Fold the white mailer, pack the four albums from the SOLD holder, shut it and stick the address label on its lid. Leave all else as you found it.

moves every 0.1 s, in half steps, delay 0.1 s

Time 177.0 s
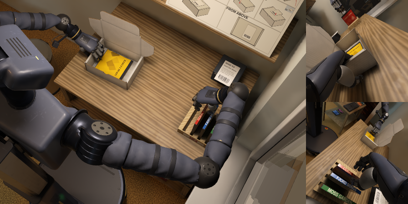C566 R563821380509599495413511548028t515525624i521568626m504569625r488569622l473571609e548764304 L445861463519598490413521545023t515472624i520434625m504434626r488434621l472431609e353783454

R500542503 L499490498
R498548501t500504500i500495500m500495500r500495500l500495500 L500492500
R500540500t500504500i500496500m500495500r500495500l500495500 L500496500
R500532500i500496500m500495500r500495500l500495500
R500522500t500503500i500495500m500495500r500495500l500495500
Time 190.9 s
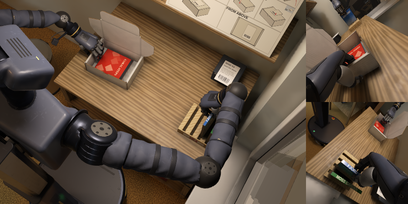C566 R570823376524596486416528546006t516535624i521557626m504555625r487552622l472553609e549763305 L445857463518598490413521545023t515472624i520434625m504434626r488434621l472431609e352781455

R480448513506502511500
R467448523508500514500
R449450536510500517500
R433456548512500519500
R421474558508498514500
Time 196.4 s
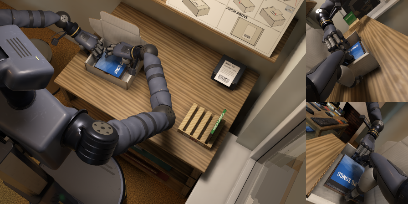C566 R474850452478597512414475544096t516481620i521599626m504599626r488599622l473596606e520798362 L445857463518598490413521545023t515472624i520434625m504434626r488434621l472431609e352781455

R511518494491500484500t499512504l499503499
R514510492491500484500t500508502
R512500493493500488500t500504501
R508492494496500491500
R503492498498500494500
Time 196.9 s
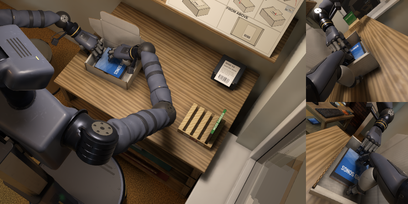C566 R477854451491599504412490546090t515494624i521599626m504599626r488600622l472599605e521796364 L445857463518598490413521545023t515472624i520434625m504434626r488434621l472431609e352781455

hold
hold
R500500500
R500496500t500504500i500497500m500497500r500496500l500498501
R499474496499500498500t500511500i500489500m500489500r500488500l501492504
R498450491496500495500t500511500i500489500m500489500r500488500e524472499
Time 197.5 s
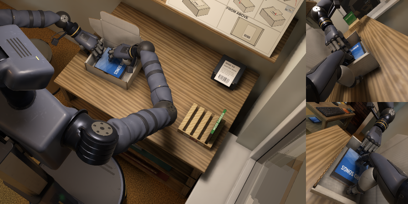C566 R477852450493600504412492546084t515497625i521597626m504597626r488597622l472598606e522795365 L445857463518598490413521545023t515472624i520434625m504434626r488434621l472431609e352781455

R499438488498498494500t500510500i500490500m500489500r500488500l500492503e527466499
R502438483497498492500t500510500i500490500m500488500r500488500l500488501e526468498
R526442465493500488500t500510500i500490500m500488500r500488500l500486501e536464485
R553444447488500481500t500509500i500489500m500488500r500488500l500489500
R569446435486500478500t500509500i500488500m500494500r500495500l500490500
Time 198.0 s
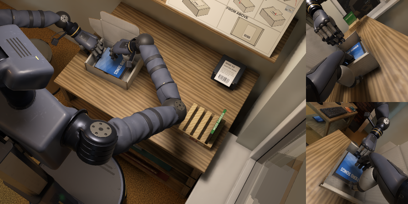C566 R481837444502600500411502546048t515514625i521579626m504577626r488576622l473579609e529787363 L445857463519598490413521545023t515472624i520434625m504434626r488434621l472431609e352781455

R571446434486500478500t500510500i500494500m500494500r500495500l500496500
R569450435488500477500t500500499i500498499m500498499l500496500
R569454435487500480500t500506499i500495499m500495499
R578470434489500486500t500502500i500497500m500499500
R585484433493500490500t500509499i500496500m500498500e534468432
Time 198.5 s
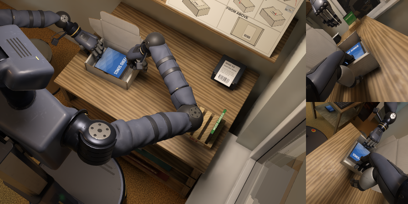C566 R501823427521597489414524544029t515524624i521568625m504568625r488569622l473571609e541775353 L445857463519598490413521545023t515472624i520434625m504434626r488434621l472431609e352781455

R588492431495502494500t500501500i500501500m499500500
R588492431495502494500
R587494432495500494500
R588494434497500492500
R588494434497502492500m501500500
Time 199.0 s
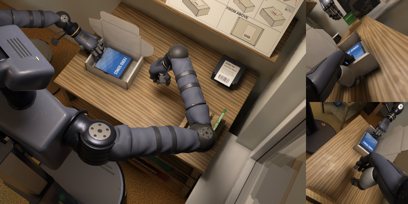C566 R525821409528595485416531544027t515526624i521568625m503568625r488569622l473571610e549768333 L445857463518598490413521545023t515472624i520434625m504434626r488434621l472431609e352781455

R587494432494502492500t500499500
R587494432494500492500
R588492434495500494500
R588494434495502494500
R588494434497502492500e498474451
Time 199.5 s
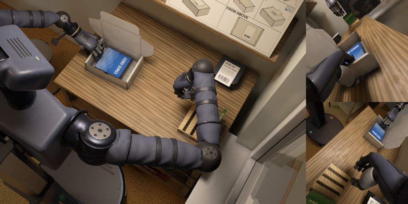C566 R549819391534592482419538544028t515525624i521568625m504568625r488569622l473571610e550763316 L445857463519598490413521545023t515472624i520434625m504434626r488434621l472431609e352781455

R587494432497502492500e497472457
R588494434497500492500
R589502435496500495500
R584508442
R552508463
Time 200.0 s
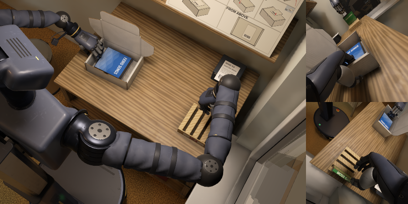C566 R574819374538590479421544543028t515525624i521568625m504568625r488569622l473571610e549758305 L445857463519598490413521545023t515472624i520434625m504434626r488434621l472431609e352781455

R519502486
hold
hold
hold
hold
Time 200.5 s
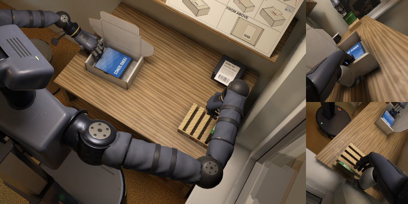C566 R578819371538590479421544543028t515525624i521568625m504568625r488569622l473571609e549757303 L445857463519598490413521545023t515472624i520434625m504434626r488434621l472431609e352781455

R501532502t500504500i500496500m500495500r500495500l500495500 L500496500
R500560503500502500500 L500490500
R498562501t500504500i500496500m500495500r500495500l500495500 L500488500
R500546500t500504500i500496500m500495500r500494500l500494500 L500488500
R500532500i500496500m500495500r500495500l500494500
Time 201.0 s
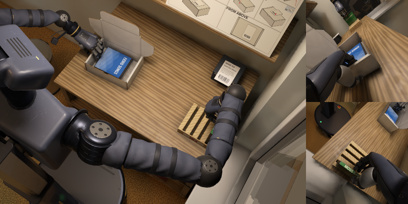C566 R578830371538590478422544544019t515529624i521564625m504563625r488563622l473565610e549760305 L445856463518598490413521545023t515472624i520434625m504434626r488434621l472431609e352780455

R499522498t500504500i500495500m500495500r500494500l500494500
R500512500t500504500i500495500m500495500r500494500l500494500
Rt500499500i500495500m499500500r500494500l500494500
Rt500504499i500499500m500500499r500497500l500498500
Rt501511497i500497499m500499499
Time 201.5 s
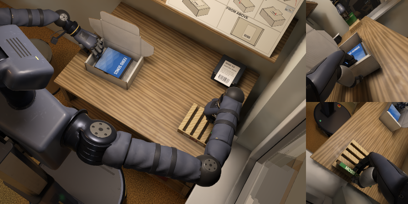C566 R578834371538590478422544544012t515530625i521558626m504558625r487554622l473555610e549762305 L445855463519598490413521545023t515472624i520434625m504434626r488434621l472431609e351779455

Rt501517494i500495497m500496498r500498499
Rt501516495i500493497
Ri500492497m500495498r501496498l500499500
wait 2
R502488499r500497499
R502474499
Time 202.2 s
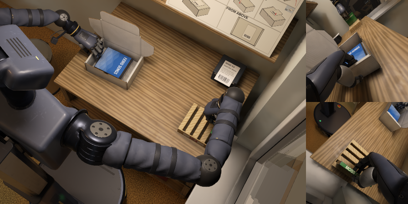C566 R578834371538590479421543544009t516534624i521558625m504558625r488554622l473555610e549762305 L445855463518598490413521545023t515472624i520434625m504434626r488434621l472431609e351779455

R502452499
R498438501
R492436506502500503500
R483442510504500509500
R467446523512500519500t500511497i499491497m501496499r501497499
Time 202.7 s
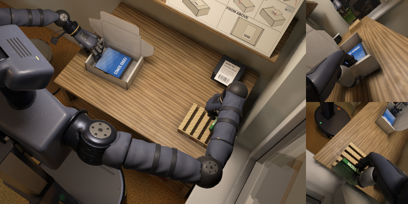C566 R578822372537591479421542544005t516537623i521558625m504556624r487554622l473555610e549759304 L445855463518598490413521546023t515472624i520434625m504434626r488434621l472431609e351779455

R453446533515500526500
R443448541517500530500e503492508
R437456545516500528500e504494512
R429472551510500520500
R422490556506498511500
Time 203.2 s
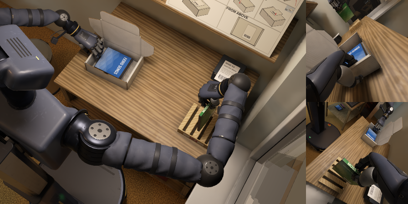C566 R564808381516598491414518548006t516536624i521558625m505555625r488552621l473555610e550757305 L445855463518598490413521546023t515472624i520434625m504434626r488434621l472431609e351779455

R417498560505496506500
R417500560504496505500
R417500560501496504500
R419500562501496504500e505512549
R419500562502496503500
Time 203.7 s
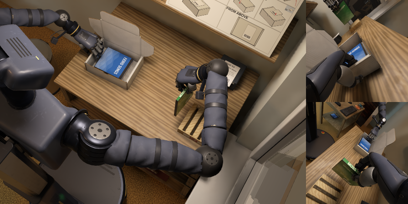C566 R542807396509599495412511546006t516536624i521558625m505555625r488552621l473555610e550761313 L445855463518598490413521545023t515472624i520434625m504434626r488434621l472431609e351779455

R420500560502494503500
R419500559504494505500
R419500559504496505500
R417500560502496503500t499512495r500499499
R417500560502496503500e490508570
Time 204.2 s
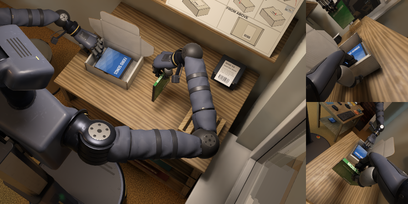C566 R520807412506600497409507542006t516536624i521558625m505555625r488552621l473555610e550765329 L445855463518598490413521546023t515472624i520434625m504434626r488434621l472431609e351779455

R417500560502496503500
R425500557502496503500
R453500533
R484498512
R502498499501500502500
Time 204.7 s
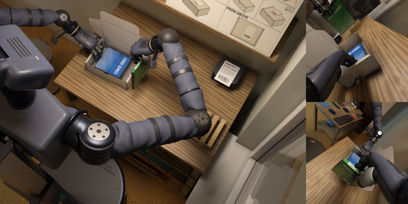C566 R500808426504600498408504538006t516536623i521558625m505555625r488553621l473555610e546768346 L445855463518598490413521545023t515472624i520434625m504434626r488434621l472431609e351779455

hold
hold
R483504518501498502500
R468508537504494502500
R461510545505492504500
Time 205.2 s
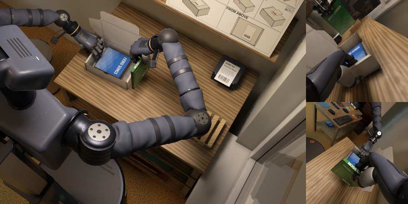C566 R499808427503600499408503538005t516536623i521558625m505555625r488553621l473555610e545768347 L445855463518598490413521546023t515472624i520434625m504434626r488434621l472431609e351779455

R459510546505492504500
R448512557504494505500
R435516569504498505500e461508572
R427524573504500505500
R426530568505500506500
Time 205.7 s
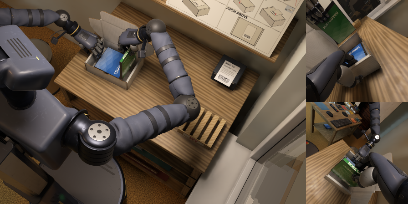C566 R486812441498600502406498533005t516536623i521558625m505555625r488553621l473555610e537772362 L445855463518598490413521546023t515472624i520434625m504434626r488434621l472431609e351779455

R429530556508500511500
R438528544511500514500
R450530533510500517500
R458538524509500516500
R472538513508502514500
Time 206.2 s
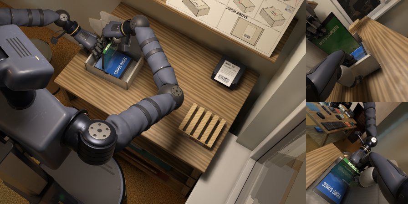C566 R468820456488599508406486532005t516536623i521558625m505555625r488553621l473555610e526779374 L445855463518598490413521545023t515472624i520434625m504434626r488434621l472431609e351779455

R486532505508502514500t499511497m500496498r500499500
R503524498508500514500
R512518493508500511500
R511512494
hold
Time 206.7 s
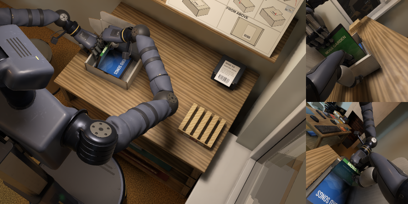C566 R465827457476596515409472531006t516536624i521557625m504555625r488553622l473555610e523788370 L445855463518598490413521545023t515472624i520434625m504434626r488434621l472431609e351779455

R500502500500500500500
hold
R502504499498500501500t499509497i500494498m500497499
R512506489493506508500t500503499i500498499m500499499r500499500e509500488
R523510480490510513500t500499500i500501500m500501500r500501500l500501500
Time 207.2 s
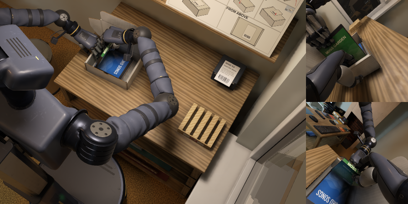C566 R465828457475595516410471531006t516535624i521557625m504555625r488553622l473555610e523789370 L445855463518598490413521545023t515472624i520434625m504434626r488434621l472431609e351779455

R530516480493510510500t500498500i500502500m500502500r500503500l500503500
R528520484498506504500t500498500i500504500m500504500r500504500l500504500
R522526486500504500500t500497500i500505500m500505500r500505500l500505500
R517530490499504498500t500489500i500512500m500513500r500514500l499515500
R512534493499506498500t500480500i500519501m500516501r500518500l500521500
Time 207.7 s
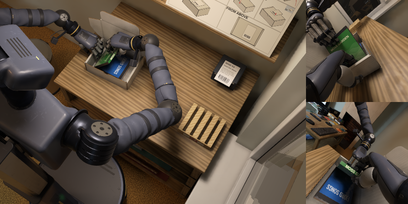C566 R471833453470594513414467539014t515531624i521561625m504559624r488557622l473559610e526791363 L445855463518598490413521545023t515472624i520434625m504434626r488434621l472431609e351779455

R508536497499506496500t500471499i500524500m500525501r500522501l500527499
R503540498499504496500t500468498i500525500m500527501r500525501l500522497
R500538500498504494500t500470496i500519500m500520500r500520501l500515496
R498536501495504494500t502477495m500512500r500516499l500509496
R500534500495504494500t500489497
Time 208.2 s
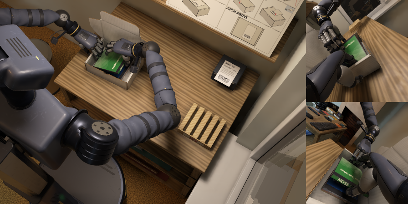C566 R474843452474596513415470543090t516490623i521596626m504594626r488592623l473592608e524795361 L445855463518598490413521545023t515472624i520434625m504434626r488434621l472431609e351779455

R503532498494504489500t499508503m500502500
R505528496494502485500t498514504e504488512
R511518494492500483500t499513504
R516510491490500483500
R514500492492500486500
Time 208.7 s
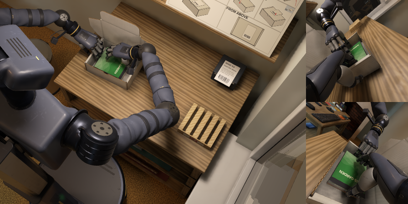C566 R475850451485598508413482546092t515492624i521599626m504599626r488600622l473597606e524793363 L445855463518598490413521545023t515472624i520434625m504434626r488434621l472431609e351779455

R508492497496500491500
R503492498
R502496499499500498500
hold
hold
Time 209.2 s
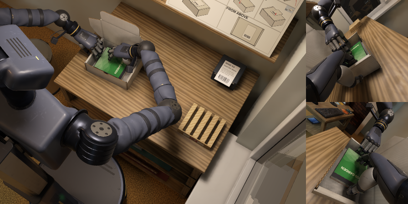C566 R477850450492600504412491547090t515494625i521599626m504599626r488600622l473597606e526791365 L445855463518598490413521545023t515472624i520434625m504434626r488434621l472431609e351779455

R504460495500504500500t500503500i500497500m500497500r500497500l500496502 L500456500t500501500i501499500m500499499r500499500l500499500e489472508
R514424485501510502500t500511500i500489500m500489500r500489500l500488503 L497416500500498500500e474448512
R536418465504526502500r500489500 L490404500502482503500i500499500m500499500
R553436445502540503500t500509499i500491499m500489499r500489500l500489501 L482416496502464506500
R557446439502544503500t500509499i500490499m500488499r500489500l499487500 L478426494502454506500
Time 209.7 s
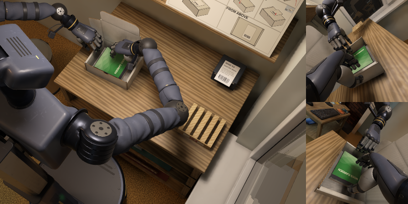C566 R481838447492600506417490555071t515504625i521590626m504590626r488591622l473586609e533786359 L444842464518598492411520541025t515473624i521433625m504433625r487433621l472430609e346771457

R555450443502542503500t500510500i500489500m500488500r500489500l500488500 L476436495502450506500e450430493
R552452453500542507500t500511500i500488500m500488500r500488500l500494500 L478442501495448504500e456434491
R550454460500546513500t500511500i500488500m500489500r500488500l500495500 L482444506487448500500e466452488
R543458477496548521500t500510500i500495500m500495500r500494500 L490452513478448497500
R533464500494546532500t500503500i500495500m500496500r500496499 L497462522468450491500
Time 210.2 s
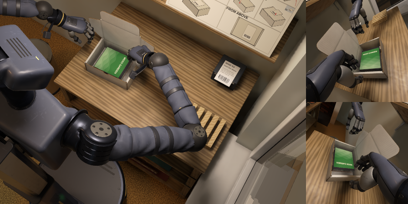C566 R496824433490599511447485583038t515519624i521572625m504571625r488572622l473572609e545779335 L439824464517599497401516498025t515473624i521433625m504433625r487433621l472430609e333754454

R526468518492546539500t500503500 L503470530463454488500
R524472522490546540500t500501500i500499500m500499500r500498500 L504472532462454486500
R523472520493546540500t501507498i500497499m500498499 L505472529461454485500
R522470516493546540500t500503500i500499500m500499500 L503470528461454485500
R521470514493546540500t500507499i500496500m500498500 L502470526464454485500
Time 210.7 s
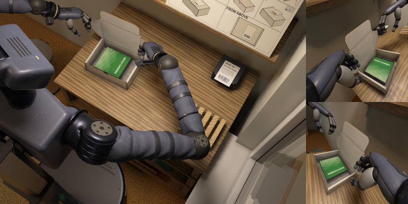C566 R502815436463592514492482598027t515526624i521568625m504567625r488568622l473570609e545778329 L439815470533591477415518451025t515473624i521433625m504433625r487433621l472430609e328753451

R522470516493546540500t501511498i500494499m500497500e502500489 L502470526464454485500
R520472517493546540500t500498500i500501500m500501500e501500492 L502472526462454486500
R520470517493548540500t499494501 L503474528462456486500
R527478535496536531500 L516478541470466487500e510500507
R537488559498520517500t500497501 L531488561484480492500e539496525
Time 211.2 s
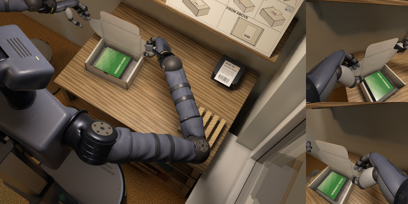C566 R507807441440575529539495592022t515529623i521566625m504567625r488568622l473570609e545779326 L441807477557575467445505417025t515473624i521433625m504433625r487433621l472430609e325754449

R535496559498508507500 L533496560e539498525
R519502531 L518502534
hold
R496496495
hold
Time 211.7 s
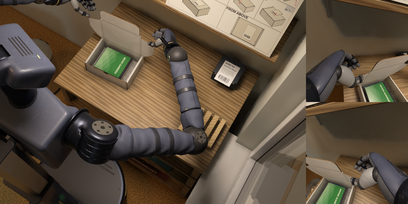C566 R513805452437571533547500588026t515526624i521567625m504567625r488568622l473570609e544780334 L446806487563570467453501412025t515473624i521433625m504433625r487433621l472430609e331753453

hold
hold
R502502503 L500504503
R500500500
hold
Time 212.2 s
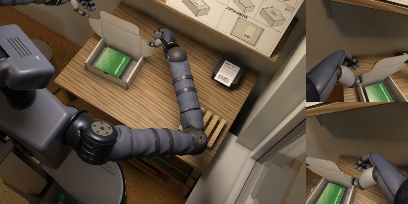C566 R513805452438571533547500588026t515526624i521567625m504567625r488568622l473570609e544780334 L446805487563571467453501412025t515473624i521433625m504433625r487433621l472430609e331753453

hold
hold
R492530509t500505500i500496500m500495500r500495500l500495500 L508528497498498501500t500496500i500505500m500505500r500504500l500505500
R482556516500498500500 L514554492
R479560516t500505500i500496500m500495500r500495500l500495500 L517558490t500496500i500505500m500505500r500504500l501506500
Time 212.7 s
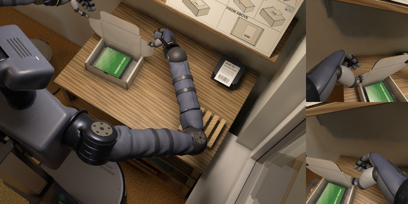C566 R512807452438571534547499588023t515528624i521566625m504566625r488566622l473568609e544781335 L446807487563571467453501412023t515473624i521434625m504434625r487434621l472432609e332754453

R484544512t500504500i500496500m500495500r500495500l500495500 L515544494t500497500i500505500m500505500r500504500l501506500
R488528504t500504500i500496500m500495500r500495500l500495500 L511526494t500497500i500505500m500505500r500504500l500506500
R493514500t500504500i500496500m500495500r500494500l500495500 L505512496t500497500i500506500m500506500r500504500l500505500
Rt500505500i500496500m500495500r500494500l500495500 L502504499t500497500i500506500m500506500r500504500l500505500
R500502500t500505500i500496500m500495500r500494500l500495500 Lt500496501i500506500m500506500r500504500l500506500
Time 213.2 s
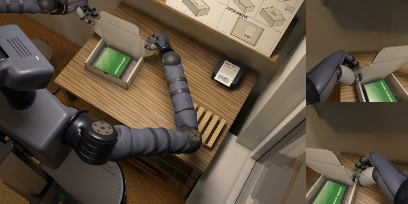C566 R508818455437571533546500589008t515535624i521559625m504558625r488558622l473560609e540787337 L450818485563571467453500411009t515467624i521443626m504443626r487440621l472441609e336759455

Rt500505500i500495500m500495500r500495500l500495500 Lt500496500i500505499m500505499r500504500
Rt499500500i500495500m500496500r500499499l500496500 Lt500495500i500504499m500501499r500504500
Ri500495500m500500499r500500499 Lt500497500i500501500m500501500r500505500
Rt500509497i500498499m500499499r500498499l500497500 Lt500493498i500504499m501503499r500508500l500504500
Rt501516495i499496498m500497499r500499500 Lt501487495i499508497m501505498
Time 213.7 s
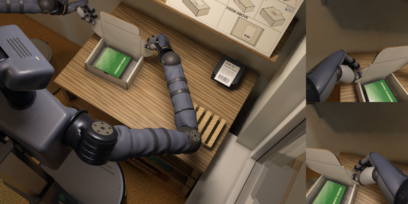C566 R508818455437571533546500589001t515536625i521553626m504553626r488553621l473553609e540787337 L450818485563571467454500411001t515463625i521447626m503447626r487447621l472447609e336760455

Rt502521493i499494497m500495498r500498499l500498500 Lt502482493i499510496m501506497r501503499
Rt502518493i499493496r501497499 Lr501503499
Ri499492496m500494497 Li499511496
hold
Rm501494497
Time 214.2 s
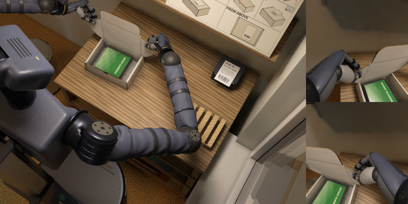C566 R508818455437571533546500589000t515540624i521553625m504553625r488552622l473550609e540787337 L450818485563571467454500411000t516462624i521449626m504449625r487451622l472451609e336760455

Ri500492497 Lt501482493
R500500500500502500500 L500500497498498501500
R498500497497514502500 L498502494497486502500
R495500494495528504500 L497502490494472502500
R493500490495536504500 L496502488494464502500r501504498
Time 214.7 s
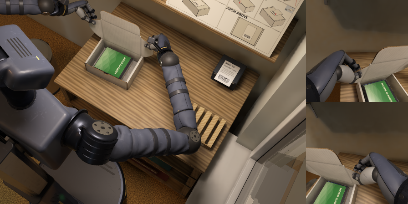C566 R508818454439571536552501585000t515540624i521553625m504553625r488552622l473550609e540787337 L450818485564571471460499409000t515462624i520449626m504449625r487451622l472451609e335761454

R493500490495538504500 L497502490494462502500
R492500493496538505500 L497502490496460501500
R492500493498538504500 L499502488496462501500i500508496m500504498
R490502490498538504500i500494498r500495498e474532502 L498502484496462498500e510526497
R486502488501538504500 L497502480496462498500
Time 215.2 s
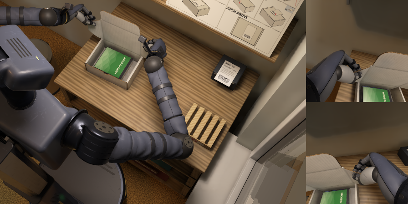C566 R507818453453570553577505563000t515539624i521552625m504553625r488554622l473550609e535796335 L449818483570571491493495400000t515463625i521450625m504449625r487449623l472451609e334771451

R485502486501538504500 L497502480498462497500
R485502486501538504500 L497502480496462495500
R482504486502536506500 L498504477496464495500
R481506484504536505500 L498504474498464494500
R478506484506536505500e457536513 L498506471500462493500e540540497
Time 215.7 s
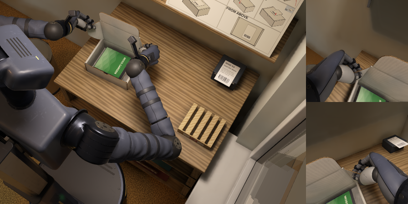C566 R503818449470568567594508534000t515539624i521552625m504553625r487554622l473550609e525806337 L448818478572568514526492404000t515463625i521450625m504449625r487449623l472451609e340779450

R475508484508536504500i499496498r501494497e455534514 L500508470501464492500t503481494i499506498m500504499r501507496
R468510481510530503500 L502510463504470492500
R460514480510522500500 L505514456506478491500
R456516481512514499500 L509516453507486492500e530550477
R454520482510506497500 L511520452507494492500t502482493i499510496m500505497r501504498e522556466
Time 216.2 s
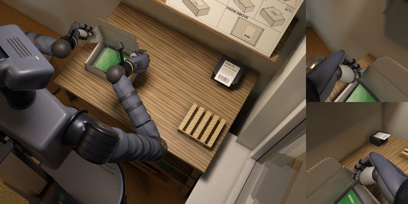C566 R497820445489561578599507508000t516540624i521554625m504553625r488551621l473550609e514815338 L448820470570561536551493414000t516462625i521448626m504448626r488451621l472451609e349791448

R457528483509500496500t501517494i499491497m500493496r500499500 L509528453508500494500e509556458
R458534481511498494500t501516494i499491497m500492496r500502501 L506534455510502493500r500499501e498552454
R464542479512496496500 L504542459512504493500t499485494e490546450
R470548480512494496500t500515494r500501500 L501546464512506493500e483542448
R476550481514494492500 L497550470512506493500e477538447
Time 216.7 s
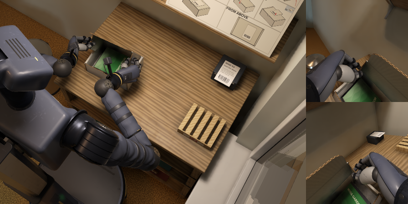C566 R489827438496552585600501504001t517540624i520559626m503555626r488550621l473550609e507820331 L447826460572552546554499416001t518461625i522443627m503448626r488453621l472451609e351804437

R481552482516492491500 L498552474514508492500e475534447
R488554484514488492500t499515495 L496554481515512494500t498484494m501504498e469522453
R494550485510486490500 L492550486515514496500e467512463
R496532491 L496532491510512500500e478504477
L502516496
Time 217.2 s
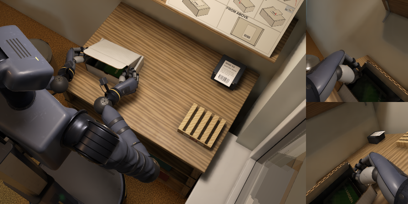C566 R487838432497541591599491508002t515540625i521559626m503554626r488550620l473550609e507821320 L443837455577541549551508414002t516462625i522443627m504447626r488453621l472451609e343811424

R496506505498494501500i500486495
hold
Rt500516494i499487495
hold
Lt500488496i499512496m500504498
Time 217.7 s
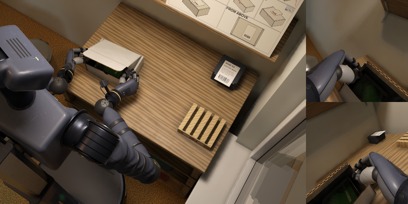C566 R487838432496540591599490509002t515539625i521558626m503554626r488550620l473550609e507820319 L443838455577540549550509414002t515462625i522443627m504447626r488453621l472451609e342811423

L510502500497506502500t500496499i499504499m500501500
L512500503497508502500t500501500i500499500m500499500r500499500l500499500
Lt500502500i500498500m500498500r500497500l500497500
Ri500486495m501491495 Lt500503500i500497500m500496500r500496500l500496500
R495506504 L504502499501504502500t500504500i500497500m500495500r500495500l500495500
